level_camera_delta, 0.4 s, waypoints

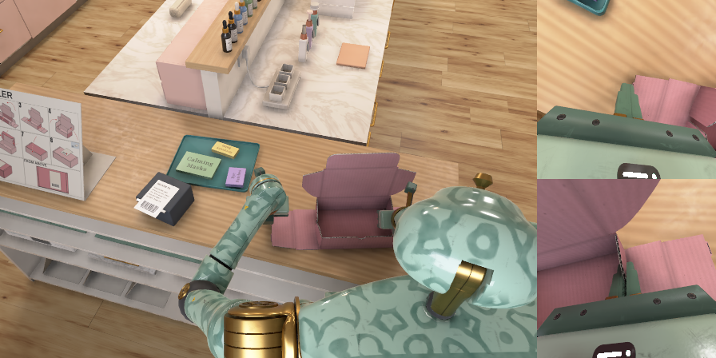R 333 989 687, 0 78 63, 100 0 1, 3. L -20 977 685, -2 94 34, 100 2 2, 0. Base. Camera 1007, -1 76 64, 100 2 0

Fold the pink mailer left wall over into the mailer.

R500512499500500500501 L527473502500505486500 B500500500
